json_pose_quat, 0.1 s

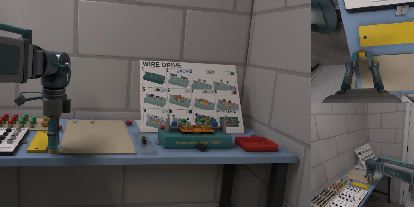R 515 -204 29, 0 0 -100, 100 -4 0, 27. Base. Camera -416 -306 331, 96 -20 -19, -19 -98 6
{"arm": {"position": [0.515, -0.204, 0.029], "rotation": [0.001, 0.722, 0.692, 0.000], "gripper": 0.027}, "base": [0.000, 0.000, 0.000]}

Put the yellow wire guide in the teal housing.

{"arm": {"position": [0.515, -0.204, 0.018]}}
